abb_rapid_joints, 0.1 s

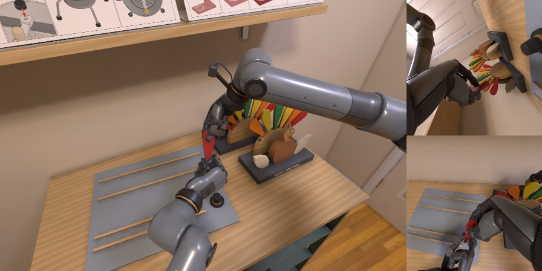R joints 64 50 -48 102 78 -78 85, 603 -31 230, -33 55 -77, 88 -13 -47, 15, tips 17 32 124, 25 64 124, 6 63 124, -13 40 66. L joints 6 27 -38 123 23 -18 -77, 561 -12 172, 97 -21 -11, 20 97 -14, 1, tips 17 -33 123, 24 -57 124, 6 -45 64, -14 -43 57. Torso joints 713. Camera 195 109 592, 73 -22 -64, -33 -94 -5
T_ROB_R: MoveAbsJ [63.7,49.9,-48.4,102.2,78.4,-77.8,84.7], vmax, fine, tool0;
T_ROB_R: g_MoveTo 15.1;
T_ROB_R: Set_thumb [16.7,31.8,123.8];
T_ROB_R: Set_index [25.0,63.6,124.4];
T_ROB_R: Set_middle [5.6,63.3,124.3];
T_ROB_R: Set_ring [-13.1,40.3,66.5];
T_ROB_L: MoveAbsJ [5.8,27.3,-38.1,122.7,23.4,-17.8,-76.8], vmax, fine, tool0;
T_ROB_L: g_MoveTo 1.3;
T_ROB_L: Set_thumb [17.2,-33.2,123.0];
T_ROB_L: Set_index [24.4,-57.1,124.4];
T_ROB_L: Set_middle [5.6,-44.8,63.5];
T_ROB_L: Set_ring [-13.6,-43.0,56.8];
Set_torso [713.3];

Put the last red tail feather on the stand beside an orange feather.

T_ROB_R: MoveAbsJ [63.7,49.9,-48.4,102.1,78.4,-77.8,84.7], vmax, fine, tool0;
T_ROB_R: g_MoveTo 7.5;
T_ROB_R: Set_thumb [16.8,36.8,123.8];
T_ROB_R: Set_index [25.0,59.6,124.4];
T_ROB_R: Set_middle [5.6,59.3,124.3];
T_ROB_R: Set_ring [-13.2,40.3,66.5];
T_ROB_L: g_MoveTo 0.0;
T_ROB_L: Set_thumb [21.6,-48.7,117.8];
T_ROB_L: Set_index [23.4,-41.1,117.4];
T_ROB_L: Set_middle [5.6,-44.9,63.5];
T_ROB_L: Set_ring [-13.4,-42.6,56.7];
